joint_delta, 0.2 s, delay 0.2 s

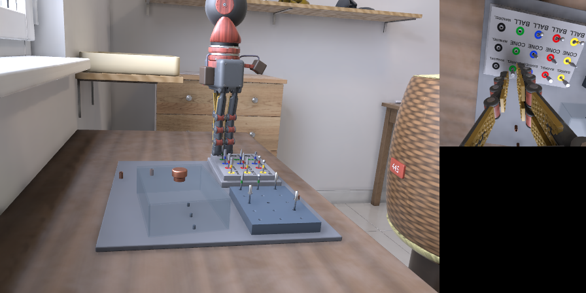R joints 4 24 38 91 -1 27 -29, 564 -40 64, -1 -1 -100, -44 90 0, 13. Torso joints 254. Camera 546 726 251, 2 -97 -24, -100 -4 6

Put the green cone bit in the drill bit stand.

R498484495509501512502500
